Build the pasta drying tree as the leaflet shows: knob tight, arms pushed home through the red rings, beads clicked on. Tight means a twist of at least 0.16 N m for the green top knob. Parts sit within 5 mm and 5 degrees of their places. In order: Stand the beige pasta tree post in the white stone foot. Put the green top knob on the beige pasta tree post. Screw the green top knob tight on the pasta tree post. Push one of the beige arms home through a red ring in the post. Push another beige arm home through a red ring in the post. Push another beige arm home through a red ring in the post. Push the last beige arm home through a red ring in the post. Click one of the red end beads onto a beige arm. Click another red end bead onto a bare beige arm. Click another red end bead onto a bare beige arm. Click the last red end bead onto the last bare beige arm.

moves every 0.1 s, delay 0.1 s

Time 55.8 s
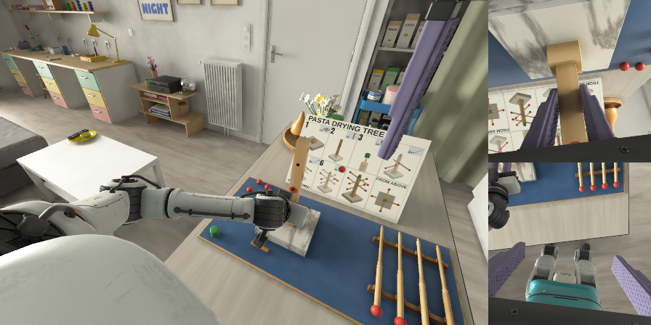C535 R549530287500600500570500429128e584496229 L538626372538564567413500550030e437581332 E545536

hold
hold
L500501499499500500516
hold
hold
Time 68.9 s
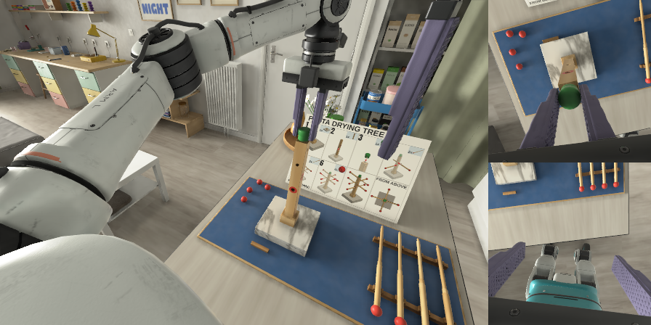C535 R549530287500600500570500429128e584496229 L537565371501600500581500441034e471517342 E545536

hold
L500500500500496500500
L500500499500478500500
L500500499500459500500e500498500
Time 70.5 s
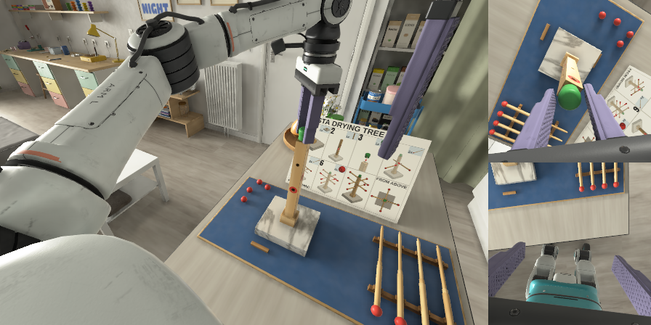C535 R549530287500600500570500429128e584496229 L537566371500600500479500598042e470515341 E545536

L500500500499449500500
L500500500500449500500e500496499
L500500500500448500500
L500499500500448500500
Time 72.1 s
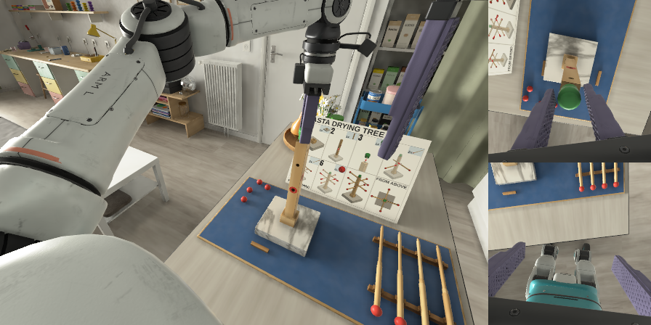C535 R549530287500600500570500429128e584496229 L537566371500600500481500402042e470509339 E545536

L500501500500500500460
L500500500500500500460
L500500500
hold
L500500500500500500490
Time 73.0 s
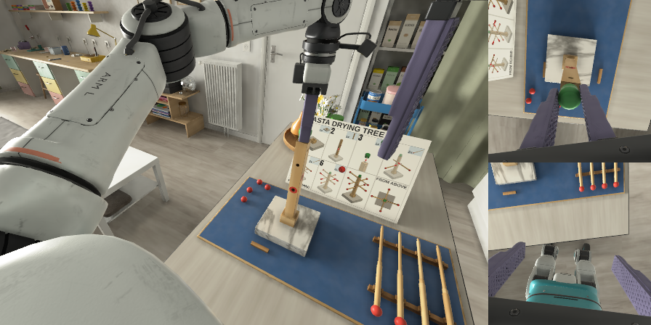C535 R549530287500600500570500429128e584496229 L537566371500600500467500406030e470510339 E545536

L500501500500551500500
L500501500500552500500
L500501500500552500500e499503501
L500501500500551500500
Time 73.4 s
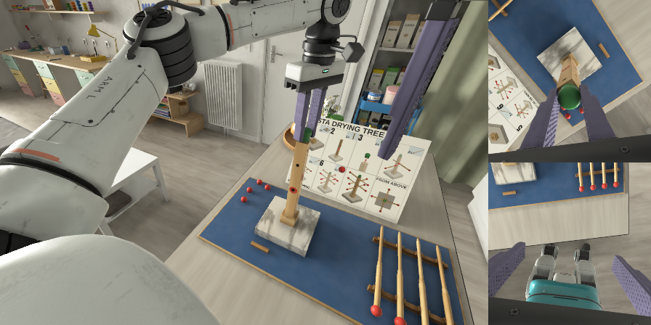C535 R549530287500600500570500429128e584496229 L537566371500600500410500457030e470512340 E545536

L500501500501551500500
L500501500501552500500e499502501
L500501500500552500500
L500501500500552500500
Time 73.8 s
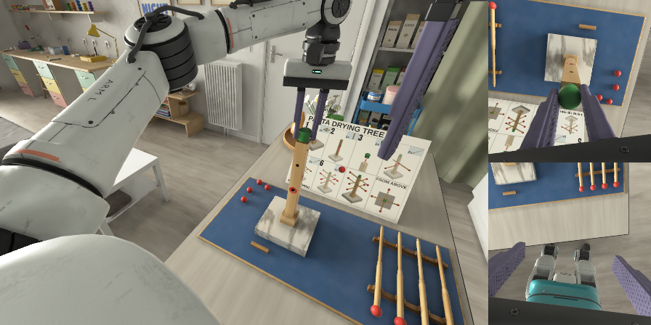C535 R549530287500600500570500429128e584496229 L537566371500600500406500534030e470513340 E545536

L500501500500551500500
L500501500500551500500e499501500
L500501500500552500500
L500501500500552500500
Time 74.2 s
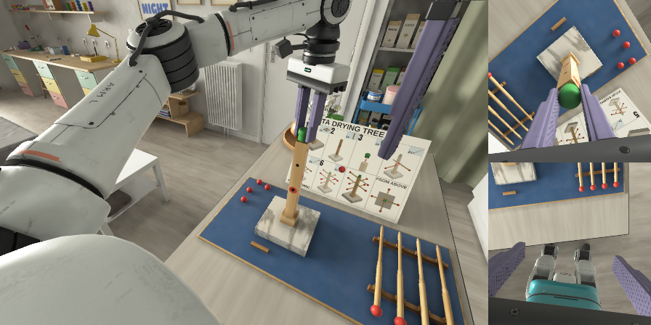C535 R549530287500600500570500429128e584496229 L537566371501600500458500591030e470514341 E545536

L500501501500552500500
L499501501500552500500e499500500
L500501500501551500500
L500501500501551500500
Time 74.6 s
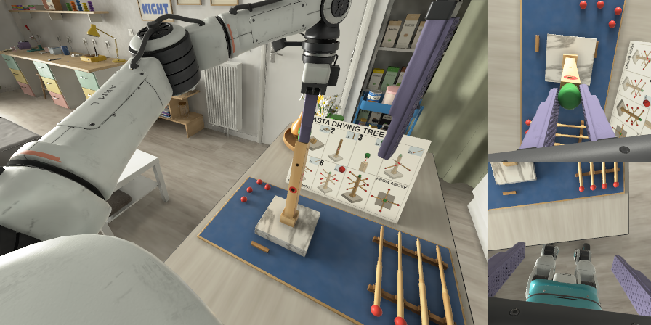C535 R549530287500600500570500429128e584496229 L537566371500600500537500593030e470515341 E545536

L500501501501552500500
L500501501500552500500e499502500
L500501501500551500500
L500501500501551500500
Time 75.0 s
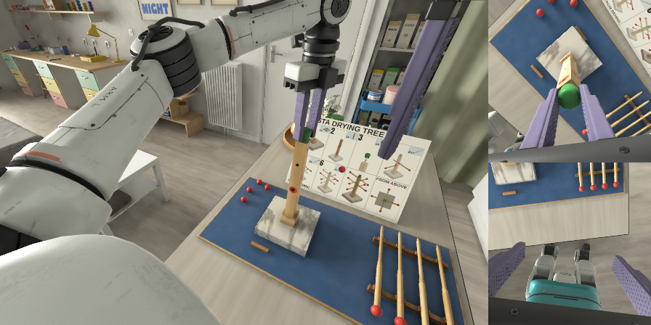C535 R549530287500600500570500429128e584496229 L537566371500600500592500539030e471516341 E545536

L500501500501552499500e499501502
L500501501500552500500
L500501501500548500500
L500501500500530500500
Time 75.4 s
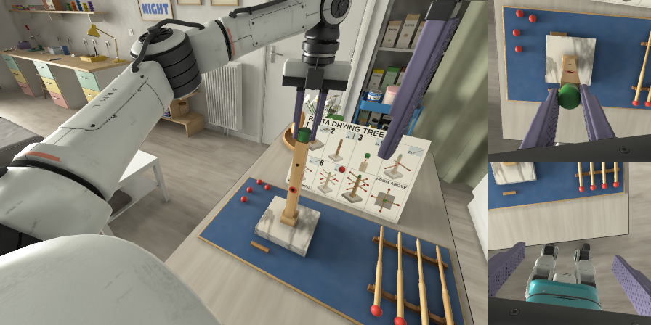C535 R549530287500600500570500429128e584496229 L537566371500600500592500461030e471517342 E545536

hold
hold
hold
L501501500500500500514
L501501500500500500512
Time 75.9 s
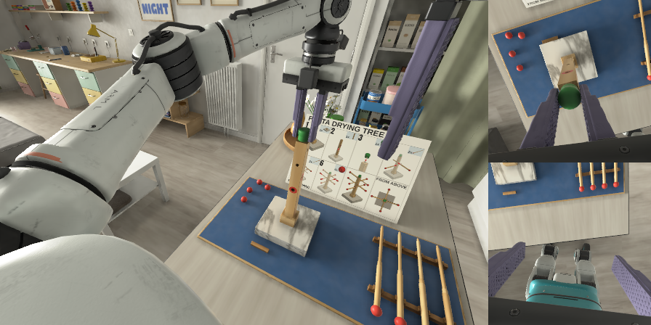C535 R549530287500600500570500429128e584496229 L537566371500600500579500438030e471518342 E545536

hold
hold
hold
hold
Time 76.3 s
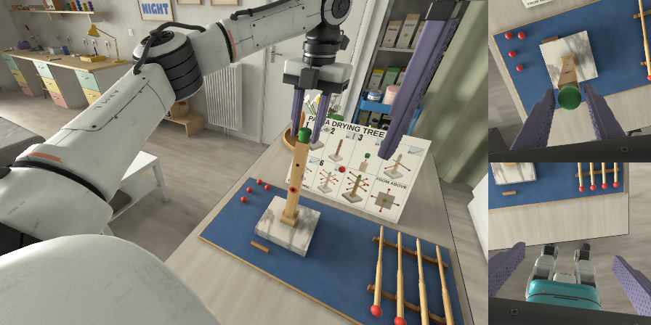C535 R549530287500600500570500429128e584496229 L537566371500600500579500438042e471518342 E545536

L500499500500488499500
L500499500500467499500e498496500
L499500500500453500500
L500500500500449500500
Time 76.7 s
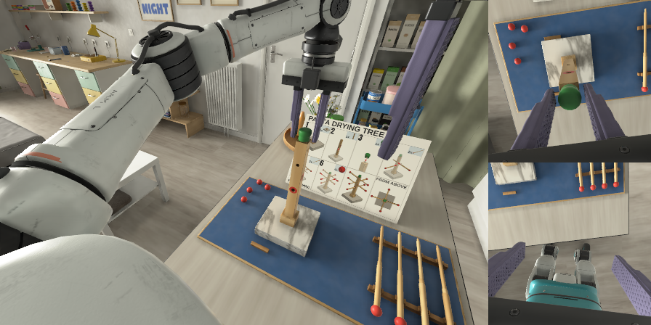C535 R549530287500600500570500429128e584496229 L537566371501600500591499459042e470517342 E545536

L500500500499448500500e500497499
L500500500499448500500
L500500500500449500500
L500500500500449500500e500497499
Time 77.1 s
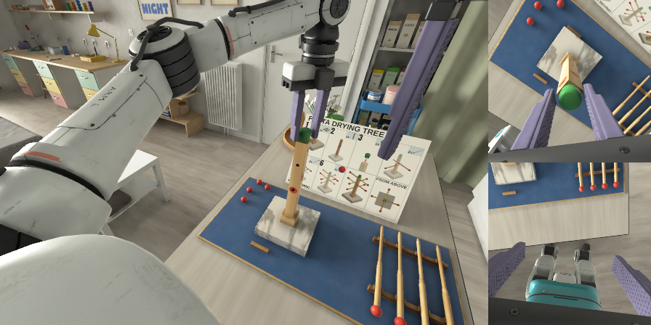C535 R549530287500600500570500429128e584496229 L537566371501600500593499536042e470516341 E545536

L500500500499448500500
L500500500499448500500
L500500500500449500500e500496499
L500500500500449500500
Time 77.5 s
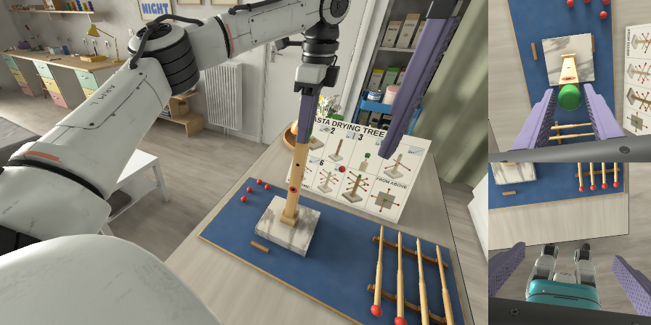C535 R549530287500600500570500429128e584496229 L537566371501600500539500592042e470516341 E545536

L500499499499448500500
L500500500499448500500e500497499
L500501500500449500500
L500500500500449500500
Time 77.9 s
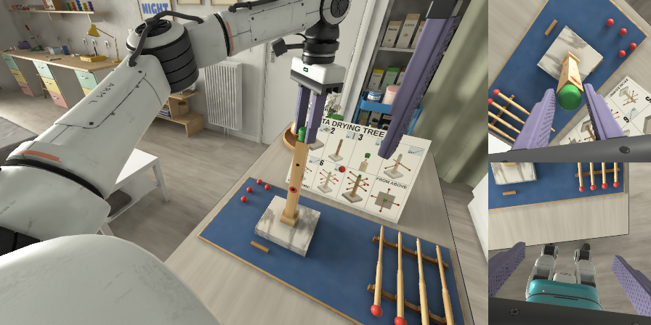C535 R549530287500600500570500429128e584496229 L537566371501600500461500592042e470514341 E545536

L500500500499448500500e499496498
L500500500499448500500
L500499500500449500500
L500500500500449500500
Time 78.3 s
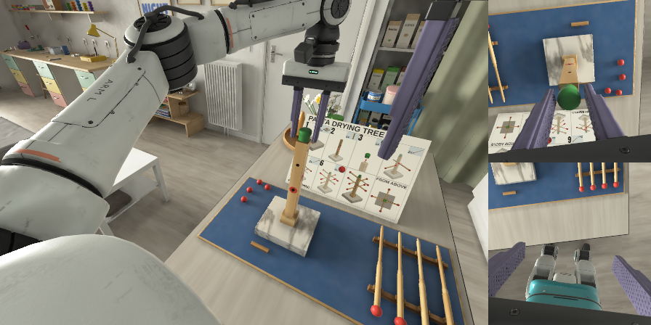C535 R549530287500600500570500429128e584496229 L537566371500600500407500537042e470513340 E545536

L500500500500448500500e499496498
L500500500499448500500
L500500500499449499500
L500501500500449500500e498495498
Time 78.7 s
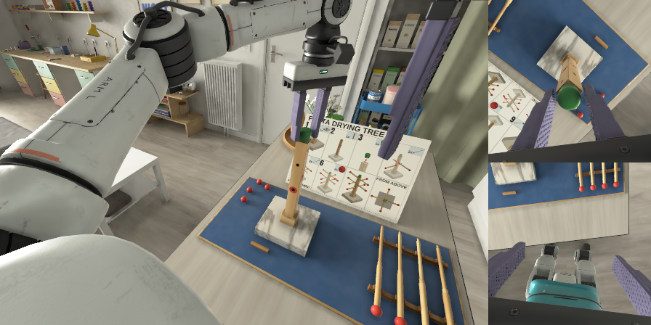C535 R549530287500600500570500429128e584496229 L537566371500600500409500459042e470512340 E545536

L500500500500448500500
L500499500500448500500
L500500500500460500500
L500500500500482500500
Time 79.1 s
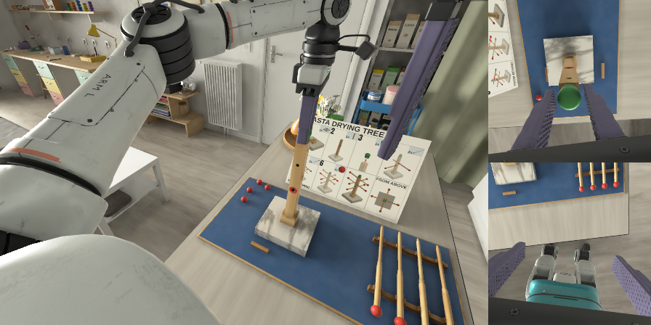C535 R549530287500600500570500429128e584496229 L537566371500600500466500406042e470510339 E545536

hold
hold
L500500500500500500460
L500500500500500500460
L500500500500500500460
